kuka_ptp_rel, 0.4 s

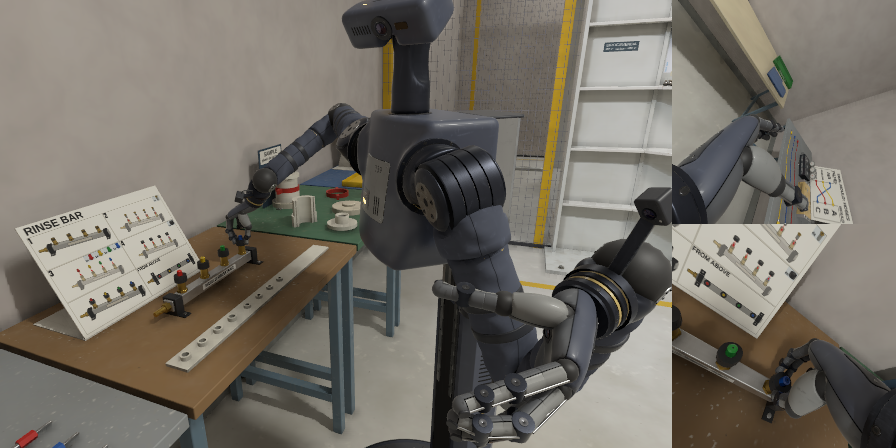R joints 50 102 -81 118 -141 48 -94, 382 -534 92, -1 2 -100, 77 -64 -1, 23, tips 15 26 124, 24 64 125, 6 64 125, -10 40 62, -21 39 56. L joints -16 10 104 143 88 -85 85, 221 495 362, 95 -30 5, -29 -90 33, 96, tips 15 12 123, 21 -106 124, 4 -106 125, -13 -107 122, -28 -104 102. Torso joints 733. Base. Camera 385 766 575, -22 -92 -33, -97 25 -3

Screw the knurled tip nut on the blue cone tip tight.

R: PTP_REL {A1 2.37, A2 -13.40, A3 5.26, A4 -4.68, A5 8.31, A6 37.39, A7 34.23}
R: GRIP(8.1)
R: SET_ring({ring_x 0.1, ring_y 0.0, ring_z -2.8})
R: SET_little({little_x -0.5, little_y -0.2, little_z -1.6})
